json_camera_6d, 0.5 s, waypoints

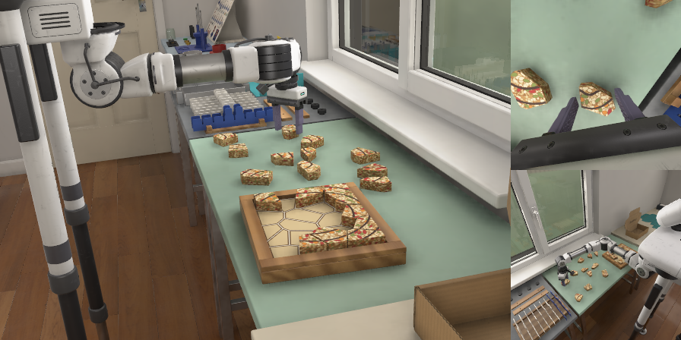R 96 -122 1705, 7 93 36, -75 -19 63, 66. Base. Camera 542, -7 -93 -37
{"arm": {"position": [0.096, -0.122, 1.705], "rotation": [-0.655, 0.318, -0.686, -0.752, -0.187, 0.632], "gripper": 0.066}, "base": [0.000, 0.000, 0.000]}

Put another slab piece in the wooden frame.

{"arm": {"position": [0.096, -0.118, 1.707], "rotation": [-0.655, 0.320, -0.685, -0.752, -0.187, 0.632], "gripper": 0.063}, "base": [0.000, 0.000, 0.000]}
